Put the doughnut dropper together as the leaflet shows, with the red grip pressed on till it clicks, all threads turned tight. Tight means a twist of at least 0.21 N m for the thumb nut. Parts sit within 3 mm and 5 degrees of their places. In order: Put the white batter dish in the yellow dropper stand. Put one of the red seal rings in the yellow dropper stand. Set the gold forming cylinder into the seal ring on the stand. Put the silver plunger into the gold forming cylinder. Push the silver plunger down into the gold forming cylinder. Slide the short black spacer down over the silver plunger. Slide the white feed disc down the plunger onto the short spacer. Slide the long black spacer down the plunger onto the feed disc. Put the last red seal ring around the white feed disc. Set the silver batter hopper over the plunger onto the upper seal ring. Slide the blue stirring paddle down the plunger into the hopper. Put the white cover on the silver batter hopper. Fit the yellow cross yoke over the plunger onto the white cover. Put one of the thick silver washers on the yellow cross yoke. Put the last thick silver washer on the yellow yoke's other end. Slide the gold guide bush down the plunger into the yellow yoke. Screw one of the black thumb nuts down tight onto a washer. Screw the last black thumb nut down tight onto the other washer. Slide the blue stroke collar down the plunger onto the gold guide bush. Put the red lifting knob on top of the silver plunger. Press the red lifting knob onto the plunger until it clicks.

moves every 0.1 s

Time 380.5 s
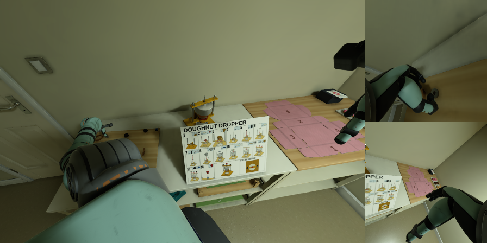C544 R577543289500600500578500562081t513490603i518589604m503590605e591491207 L362654384500600501560501420019t514483591i514438592m505463562e407594300 E552541

L496502499
L499500499
L500499499
hold
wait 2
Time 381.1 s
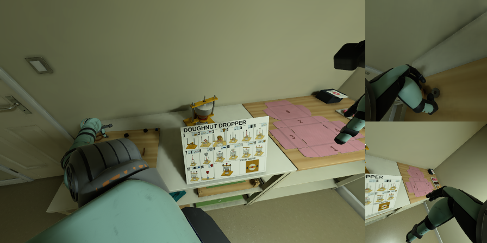C544 R577543289500600500578500562081t513490603i518589604m503590605e591491207 L361654385499600501560501420019t514483591i514438592m505463562e408593301 E552541

hold
hold
hold
hold
L501498499
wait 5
L501507498
L501515498
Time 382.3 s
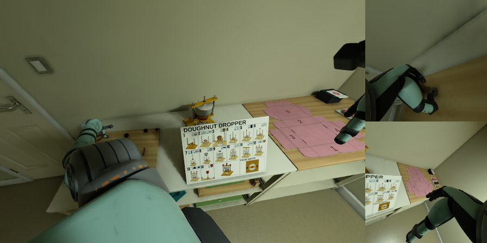C544 R577543289500600500578500562081t513490603i518589604m503590605e591491207 L362657384499600501560501420019t514483591i514438592m505463562e408594302 E552541

L501516499
L500512499
L501507499
L501503499
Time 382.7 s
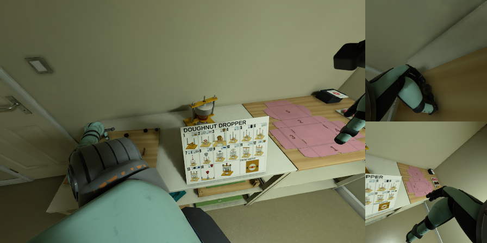C544 R577543289500600500578500562081t513490603i518589604m503590605e591491207 L362662385499600501560501420019t514483591i514438591m505463562e410595305 E552541

L500502498
hold
Lt500501500
hold
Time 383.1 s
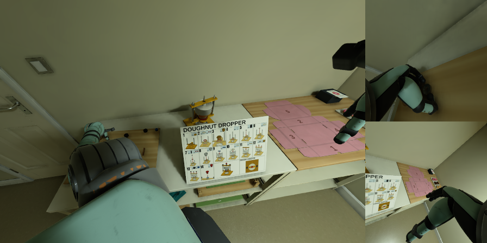C544 R577543290500600500578500562081t513490603i518589604m503590605e591491207 L361662385499600501560502420019t514483590i514438591m505463562e410595306 E552541

Lt500498500i500502500
Lt500495501i500504501
hold
Li500504501
Li501505500
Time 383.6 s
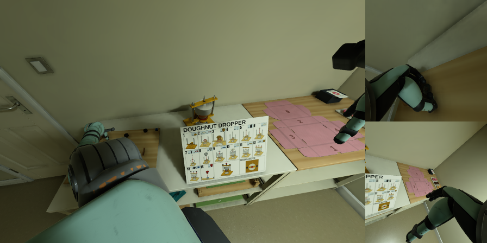C544 R577543290500600500578500562081t513490603i518589604m503590605e591491207 L361662385499600501560502420014t514479590i514442591m505463562e410595306 E552541

hold
Lt501498500i501505500
Lt501497500i500504500
Li500504501
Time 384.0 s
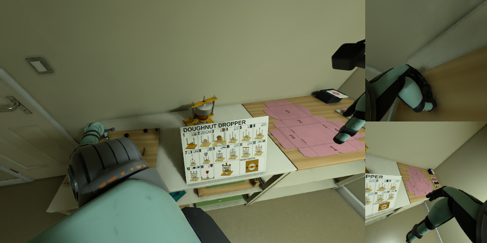C544 R577543290500600500578500562081t513490603i518589604m503590605e591491208 L361662385499600501560501420010t514478590i515447591m505463562e410595306 E552541

Lt501500500i499500500
Lt500497499i500503499m500500499
Lt500493498i501506497m500500497
Lt500492498i501508497
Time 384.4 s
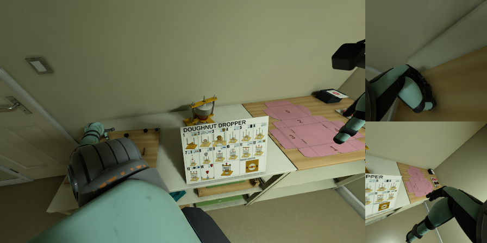C544 R577543290500600500578500562081t513490603i518589604m503590605e591491207 L361662385499600501560501420009t514477590i515447591m505463561e411595306 E552541

Lt501492497i502509496m500500497
Lm500500497
hold
hold
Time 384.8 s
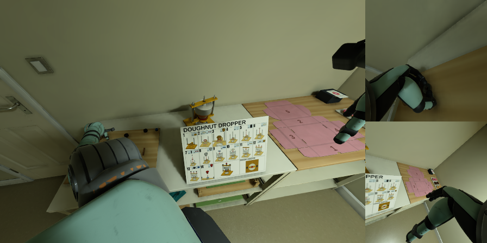C544 R577543290500600500578500562081t513490603i518589604m503590605e591491208 L361662385499600501560502420008t515476590i516447591m505463557e411595306 E552541

Lt500493498i501509497m500500497
Lt499495498i500507497
Lt499496499i500506498
Lm500500498
